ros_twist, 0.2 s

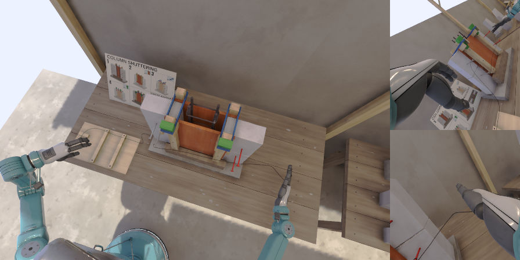R 704 -568 244, 64 74 -21, 77 -63 10, 28, tips 56 104 74, 27 141 100, 4 153 103. L 556 236 363, 50 -28 -82, -57 61 -56, 66, tips 15 -6 125, 21 -87 126, 4 -87 126. Base. Camera 459 -261 1203, 35 8 -93, 29 -96 2

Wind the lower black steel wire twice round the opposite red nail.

right_twist: {linear: {x: -0.074, y: 0.027, z: 0.093}, angular: {x: 0.00, y: 0.00, z: 0.00}}
right_gripper: {position: 0.028}
right_thumb: {thumb_x: 0.000, thumb_y: 0.000, thumb_z: 0.000}
right_index: {index_x: 0.000, index_y: 0.000, index_z: 0.000}
right_middle: {middle_x: 0.000, middle_y: 0.000, middle_z: 0.000}
left_twist: {linear: {x: 0.000, y: 0.000, z: 0.000}, angular: {x: 0.00, y: 0.00, z: 0.00}}
left_gripper: {position: 0.066}
left_thumb: {thumb_x: 0.000, thumb_y: 0.000, thumb_z: 0.000}
left_index: {index_x: 0.000, index_y: 0.000, index_z: 0.000}
left_middle: {middle_x: 0.000, middle_y: 0.000, middle_z: 0.000}
cmd_vel: {linear: {x: 0.000, y: 0.000}, angular: {z: 0.00}}
